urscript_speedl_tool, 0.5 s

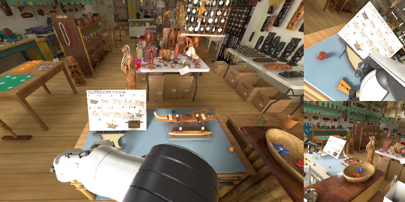R -252 684 331, 18 98 1, -1 -1 100, 24, tips 23 35 155, 24 98 156, 9 62 105, -14 57 94, -31 55 85. Base. Camera 757, 0 62 78, 100 0 0

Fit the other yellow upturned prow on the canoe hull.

speedl(in_tool([0.002, -0.001, 0.005, 0.00, 0.00, 0.00]), a=5)
rq_move(209)
set_thumb([0.000, 0.000, 0.000])
set_index([0.000, 0.000, 0.000])
set_middle([0.000, 0.000, 0.000])
set_ring([0.000, 0.000, 0.000])
set_little([0.000, 0.000, 0.000])
set_base([0.000, 0.000, 0.000])
